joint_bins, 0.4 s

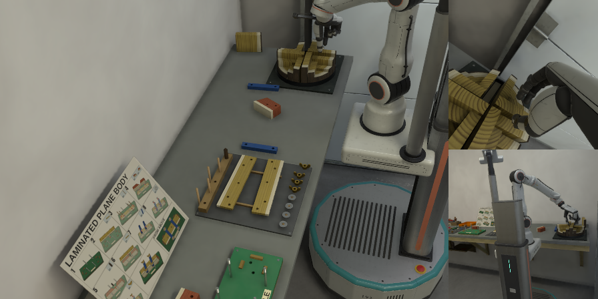R joints 38 -8 131 -60 47 72, 369 -359 997, 1 -3 -100, 2 -100 3, 35, tips 21 38 176, 34 95 178, 9 95 178, -14 57 93, -31 55 84. Torso joints 497. Base. Camera 46 1541 2164, 30 -67 -68, -94 -33 -9

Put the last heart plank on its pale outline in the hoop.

116 167 75 135 145 112 66 128 128 128 128 128 128 128 128 128 128 128 128 128 128 128 128 128 128 128
